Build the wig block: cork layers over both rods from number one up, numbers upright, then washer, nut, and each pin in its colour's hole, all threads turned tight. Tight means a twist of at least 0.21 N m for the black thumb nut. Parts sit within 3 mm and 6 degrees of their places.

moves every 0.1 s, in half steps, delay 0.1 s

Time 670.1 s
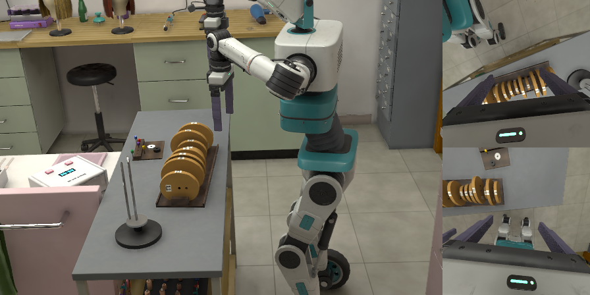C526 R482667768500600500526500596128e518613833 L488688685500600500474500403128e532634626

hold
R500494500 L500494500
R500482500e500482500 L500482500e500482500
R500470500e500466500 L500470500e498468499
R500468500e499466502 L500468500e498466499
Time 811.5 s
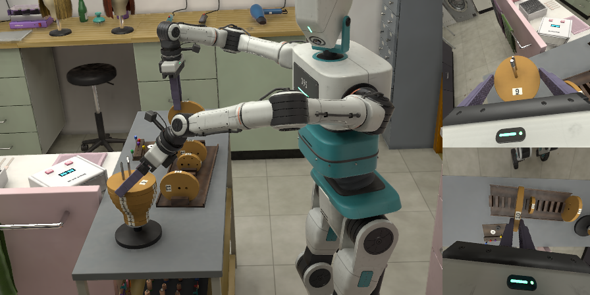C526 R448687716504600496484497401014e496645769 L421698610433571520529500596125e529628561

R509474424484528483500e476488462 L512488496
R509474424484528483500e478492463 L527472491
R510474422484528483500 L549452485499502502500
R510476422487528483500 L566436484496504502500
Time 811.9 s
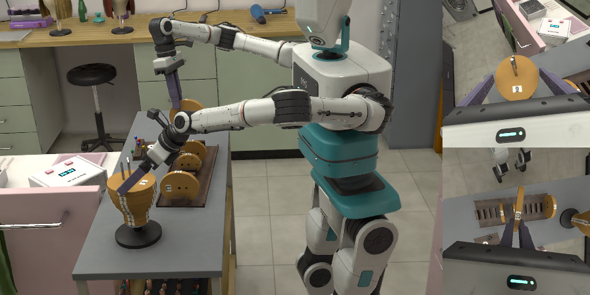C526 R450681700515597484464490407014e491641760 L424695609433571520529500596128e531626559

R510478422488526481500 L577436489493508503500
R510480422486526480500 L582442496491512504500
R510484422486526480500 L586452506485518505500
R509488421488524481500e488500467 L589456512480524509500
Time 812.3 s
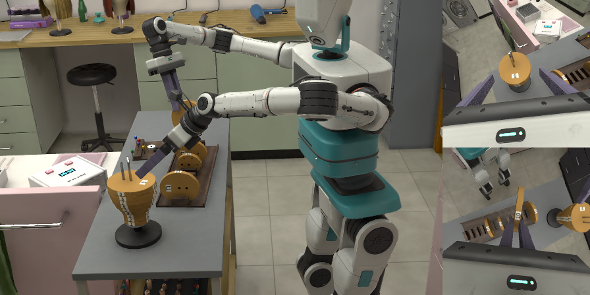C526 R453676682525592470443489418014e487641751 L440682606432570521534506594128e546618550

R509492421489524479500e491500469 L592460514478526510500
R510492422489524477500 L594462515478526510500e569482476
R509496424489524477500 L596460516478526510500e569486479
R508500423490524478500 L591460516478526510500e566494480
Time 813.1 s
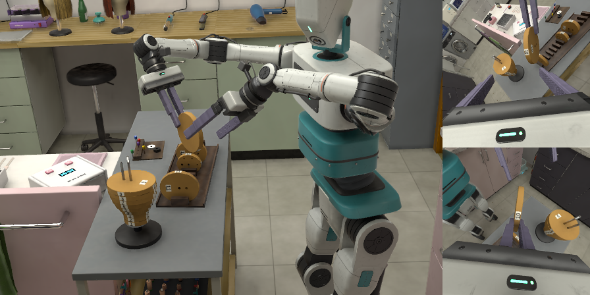C526 R458674647540574446416505445014e482645735 L476666613429567523559538571128e572613540

R508506423492522474500 L500500500450548516500
R506506429491520476500 L499500502442556518500e501494503
R506504445493514481500 L500500500441558520500
R503502464496510488500 L500498500440558522500
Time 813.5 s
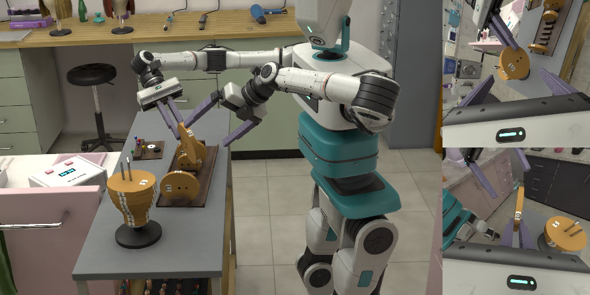C526 R460676630544562435411520459014e481651726 L477665613430567523571564528128e573613540

R502500482 L500500500438558521500
R500502496498502499500 L500500500440558522500e501496503
L500500500446552519500
L500500500457540513500
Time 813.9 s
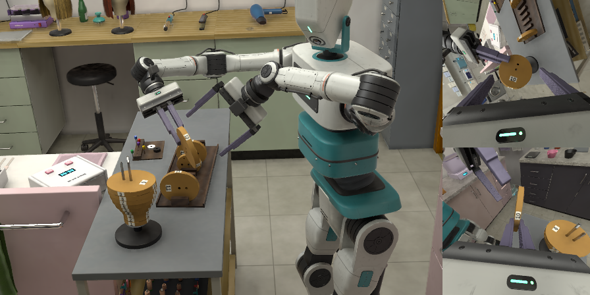C526 R460676625545558432411525462014e480653724 L477665613430567523561574472128e573613540

L500500500476522509500
L500500500493508503500
hold
hold
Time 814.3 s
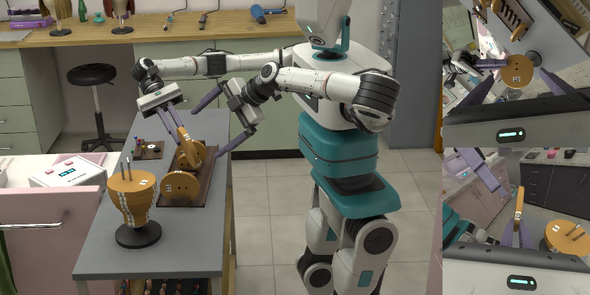C526 R460676625545558432411525462014e480653724 L477665613430567523544567440128e573613540

L491510504
L480522506
L466534510
L458542514499500502500e452492520
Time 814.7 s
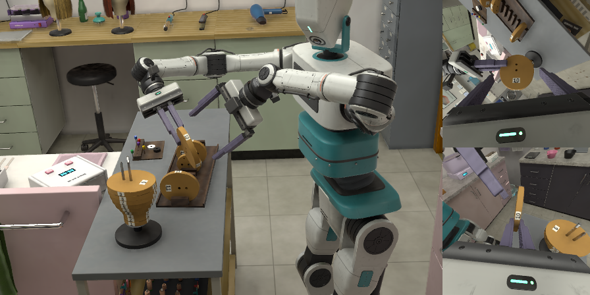C526 R460676625545558432411525462014e480653724 L474668613430567524544567440128e571613541

L461540514
L469530512
L480518509
L488510504
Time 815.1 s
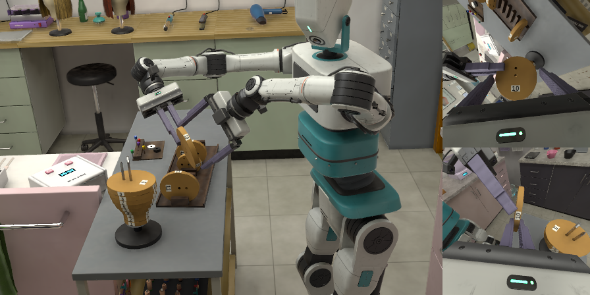C526 R460676625545558432411525462014e480653724 L466676616430567523543567440128e561612545

hold
hold
hold
L500500500500502500480
L498500499
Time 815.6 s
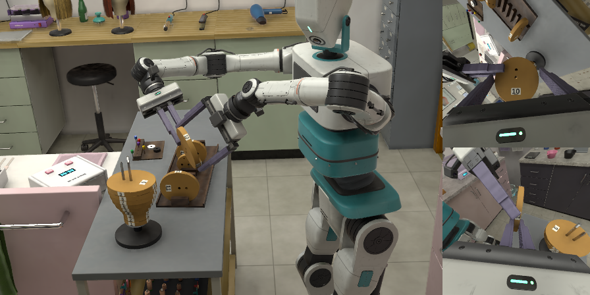C526 R460676625545558432411525462014e480653724 L465677617429567523543567440128e559613545

L498502499
hold
hold
hold
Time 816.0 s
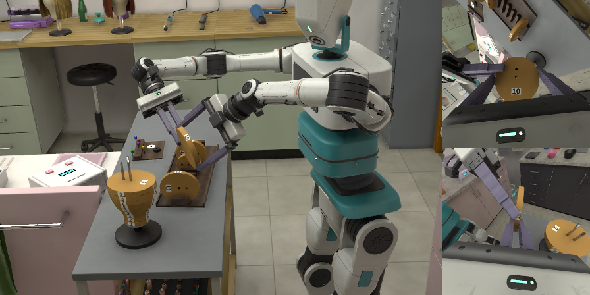C526 R460676625545558432411525462014e480653724 L464677617429567524543567439121e559613545

hold
hold
R500498500500500500534
hold
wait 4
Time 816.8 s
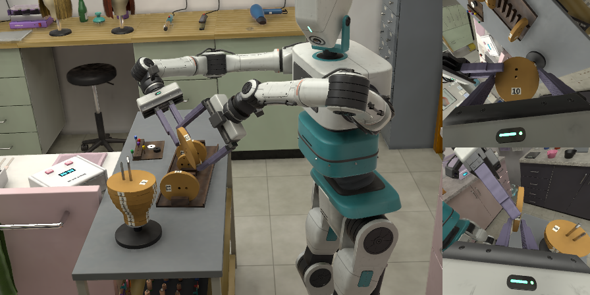C526 R460676625545558432411525462024e480653724 L464678617429567524543567439121e559613545

hold
hold
R497498505
R493490512
R484478526 L496490500501496498500
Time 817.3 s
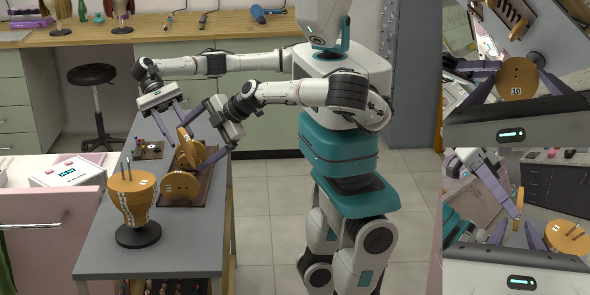C526 R460676626545558432411525462048e480653724 L464678617430567524543567439121e559613545

R475466541 L485476498504492498500
R468458548 L468462495509484494500
R467456550 L454450491512476491500
R474464543 L445458490514474492500e476478532
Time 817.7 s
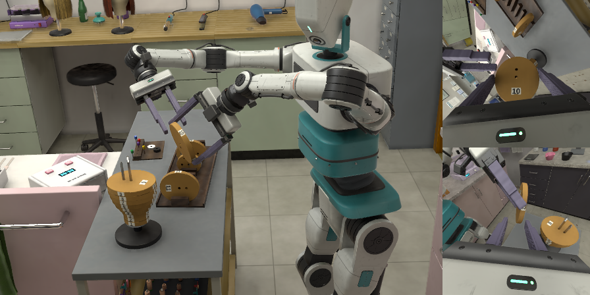C526 R454668635545558432411525462048e481649726 L459671616430569521551568447121e558611547

R482476529 L442488488514476492500e468490530
R491486515 L450512490510480495500e465500523
L463518491507486497500e472504515
L480512495517480496500e486504508
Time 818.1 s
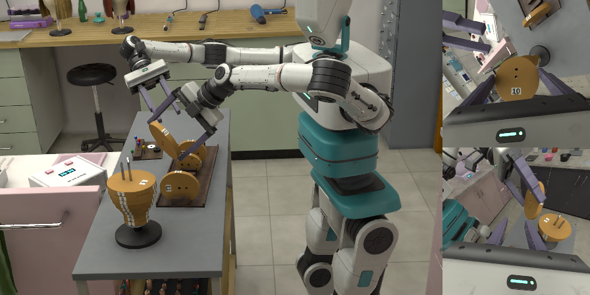C526 R450663641545558432411525462048e481645725 L448670613431571515563569463121e550608554

L494506499535464493500e494504501
L500502500551448489500
L500500500563436485500
L500500500570428485500e500500500
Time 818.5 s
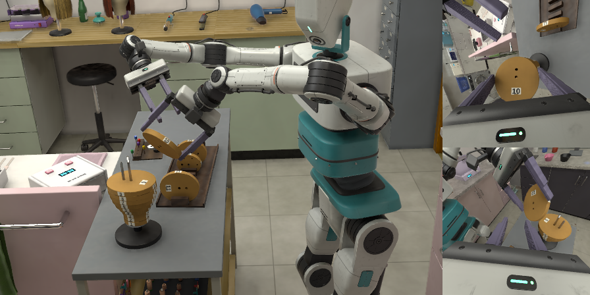C526 R450663641545558432411525462048e481645725 L446671613431571515572569507121e548609554

L500500500570426485500
L502498501570428485500
L500498500573428484500e501502498
L500502500568432485500
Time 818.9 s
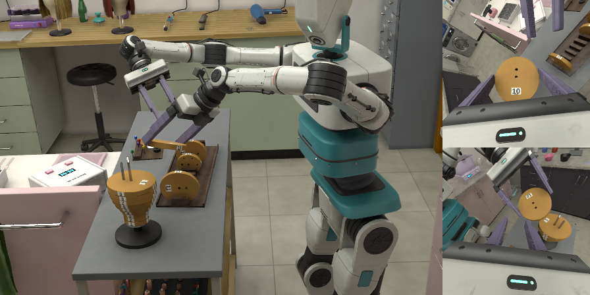C526 R450663641545558432411525462048e481645725 L446671613431571515555537575121e548610554

L500500500558440486500
L500500500541458490500
L500500500519482495500
L500500500503496499500
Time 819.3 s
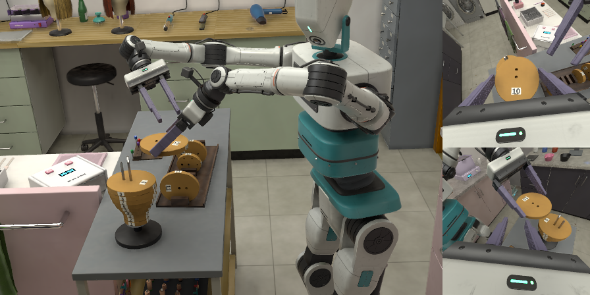C526 R450663641545558432411525462048e481645725 L446671613431571515522500598121e548610554

hold
L500500500500500500500
L492500498
L476500497498500499500
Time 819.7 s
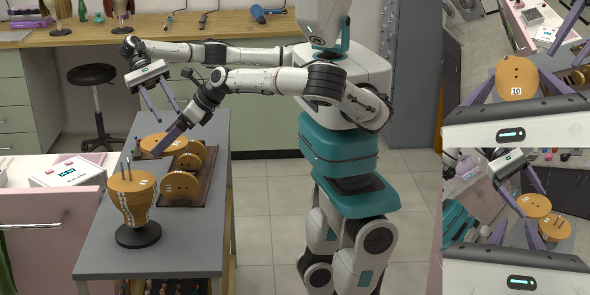C526 R450663641545558432411525462048e481645725 L446671613431571515522500598121e548610554

L451500496496500500500
L424500493496498500500
L412502490494498499500e445514544
L413504489494500499500e446518546
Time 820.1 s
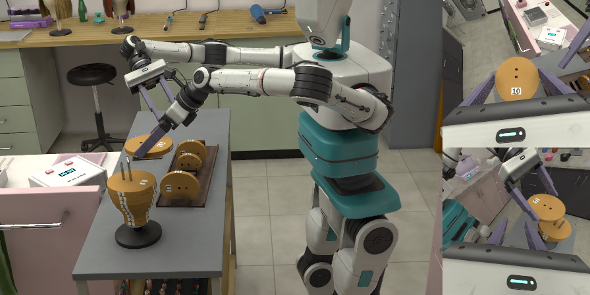C526 R450663641545558432411525462048e481645725 L433671611432572513521502598121e541612558

L433506491
L461512495496500502500
L483518497
L494522499
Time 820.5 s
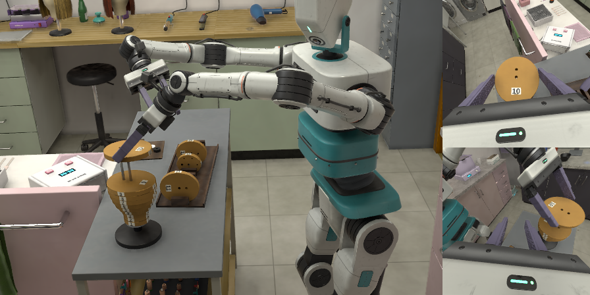C526 R450663640545558432411525462048e481645725 L421673610433573511521505598121e532616565

L498520499
L500514500
L500508500
hold
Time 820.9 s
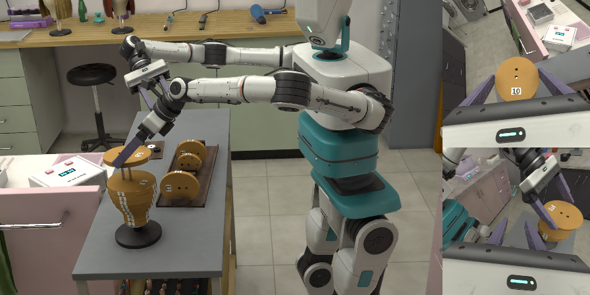C526 R450663640545558432411525462048e481645725 L420677610432573510521506598121e531618566

hold
hold
R500500500512516481472 L502506501
R500500500524532461500 L502512501
R500500500534544448500e500488500 L500522500
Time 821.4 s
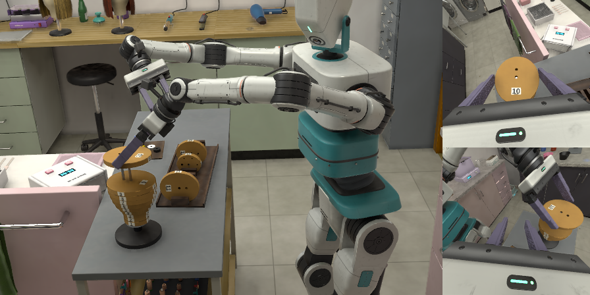C526 R450663640545558432411531468048e481645725 L420678610432573510521506598121e530618566

R500500500538550441500 L500532500503500499500
R500498500540552438500 L501538498506500501500
R500500500539552437500 L501540498509500505500
R500500500539554437500e500488507 L501542498507498504500
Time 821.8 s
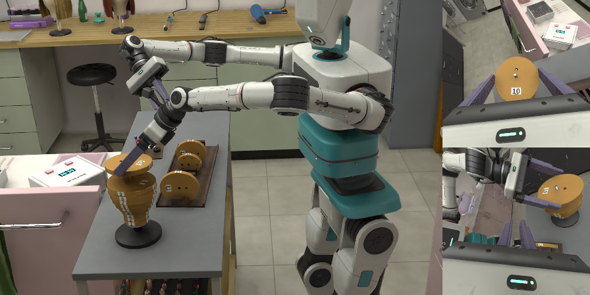C526 R450663641545558432430570513020e481643725 L420684610432572512521504598121e530621564

R500502500540552438500 L502538501
R500500500535546447500 L502530501
R500502500529538457500 L500522500
R502508501520524475500 L500512500
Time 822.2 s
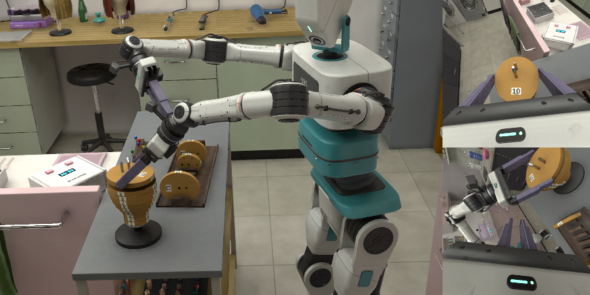C526 R450663640545558432479581555020e481641726 L420693609430570513520501598121e529624563

R505518503515510495500 L500504500500500500510
R507534507520506505500
R508548510527508510500
R508554510530508512500e506484518
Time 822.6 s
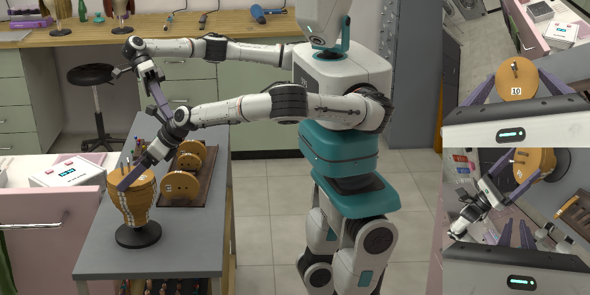C526 R451667641542565436493572569020e482640728 L420694609430570514520501598121e529625563

R507554511530510512500e507480516 L503500499
R509554512531510510500e506482509 L507488500
R510554513531510510500e505482503 L514468497
R510552511530510512500 L525444494
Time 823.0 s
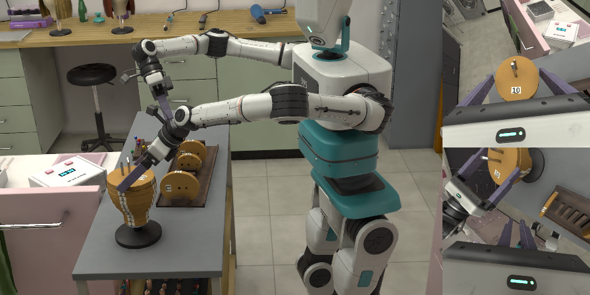C526 R452678643532580449493556583020e482637731 L421695609431571514520501598128e529624563

R510554511529512513500 L536426491e538460481
R510552511529512513500 L540416492e545456481
R509552512529512513500 L543416491e545462481
R509550512529512513500 L541418490e545468481
